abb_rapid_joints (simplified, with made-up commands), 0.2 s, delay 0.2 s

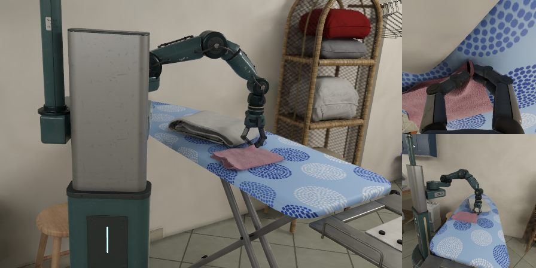R joints 30 47 63 72 0 44 0, 271 -474 915, 1 -1 -100, 21 -98 2, 6, tips 0 -7 115, 10 12 119, -10 13 119. Torso joints 786. Camera -1167 -163 1385, 95 -8 -29, -6 -100 6
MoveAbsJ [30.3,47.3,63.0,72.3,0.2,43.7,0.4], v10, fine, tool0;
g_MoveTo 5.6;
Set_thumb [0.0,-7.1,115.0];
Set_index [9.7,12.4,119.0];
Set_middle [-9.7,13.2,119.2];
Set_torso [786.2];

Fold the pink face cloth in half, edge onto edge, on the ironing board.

MoveAbsJ [30.3,47.2,63.0,72.3,0.3,43.8,0.3], v10, fine, tool0;
g_MoveTo 8.3;
Set_thumb [0.0,-11.5,120.6];
Set_index [9.7,11.2,122.0];
Set_middle [-9.7,11.2,120.9];
